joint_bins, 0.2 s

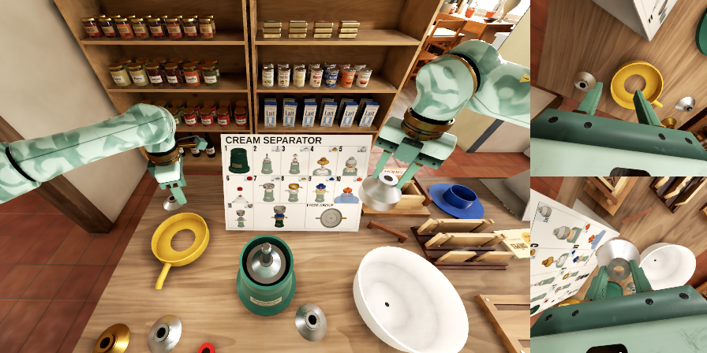R joints 104 57 -88 110 -123 117 54, 458 -274 262, 0 1 -100, -64 -77 0, 39. L joints 85 44 -83 96 116 -109 13, 508 233 153, -1 1 -100, -96 -28 1, 55. Torso joints 321. Base. Head 0 46. Camera 153 0 578, 70 0 -72, 0 -100 0

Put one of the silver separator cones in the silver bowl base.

128 128 128 128 128 128 128 0 119 126 132 89 117 142 123 129 128 128 128 128 128 128
